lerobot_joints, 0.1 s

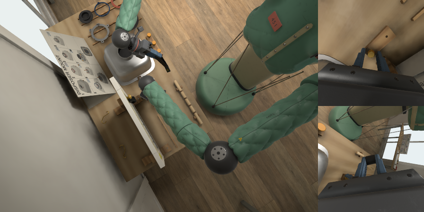R joints 48 61 -61 110 123 -91 -6, 567 -261 234, -60 55 -58, -47 35 81, 25. L joints 84 7 -118 89 83 -61 25, 689 -156 40, 0 0 -100, 87 50 0, 32. Torso joints 781. Base. Camera 769 112 1261, -7 -14 -99, -86 51 -1
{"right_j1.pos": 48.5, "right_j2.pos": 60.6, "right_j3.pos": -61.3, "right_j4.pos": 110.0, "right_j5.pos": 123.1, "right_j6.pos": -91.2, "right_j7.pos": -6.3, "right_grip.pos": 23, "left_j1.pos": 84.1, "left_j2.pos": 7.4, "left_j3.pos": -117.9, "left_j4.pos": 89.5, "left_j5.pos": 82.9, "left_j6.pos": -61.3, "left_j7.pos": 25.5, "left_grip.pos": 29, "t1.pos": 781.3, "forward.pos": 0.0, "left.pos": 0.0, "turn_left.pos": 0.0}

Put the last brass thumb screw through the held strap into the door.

{"right_j1.pos": 48.5, "right_j2.pos": 60.6, "right_j3.pos": -61.3, "right_j4.pos": 110.0, "right_j5.pos": 123.1, "right_j6.pos": -91.2, "right_j7.pos": -6.3, "right_grip.pos": 0, "left_j1.pos": 83.9, "left_j2.pos": 7.6, "left_j3.pos": -117.7, "left_j4.pos": 89.4, "left_j5.pos": 83.1, "left_j6.pos": -61.1, "left_j7.pos": 25.1, "left_grip.pos": 0, "t1.pos": 781.4, "forward.pos": 0.0, "left.pos": 0.0, "turn_left.pos": 0.0}
